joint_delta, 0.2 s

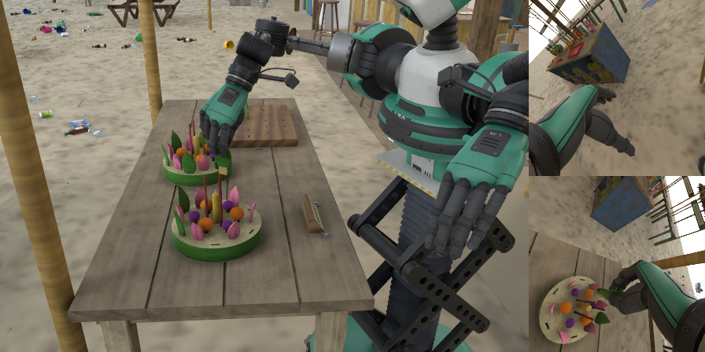R joints 108 44 -90 109 75 -70 21, 519 -92 225, 11 -25 -96, 75 66 -9, 4, tips 15 36 124, 23 54 125, 7 54 125, -10 41 61, -22 40 55. L joints 83 113 -52 136 86 -78 47, 349 398 282, -1 1 -100, -94 -34 0, 96, tips 15 12 123, 21 -106 124, 4 -106 125, -13 -107 122, -28 -104 102. Torso joints 259. Base. Camera 789 762 612, -35 -82 -45, -92 40 0

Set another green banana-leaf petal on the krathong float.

R500502500501500501499496t500504499i500497499m499498499r500500500l500500500 L500499502501500498502500 B500500500
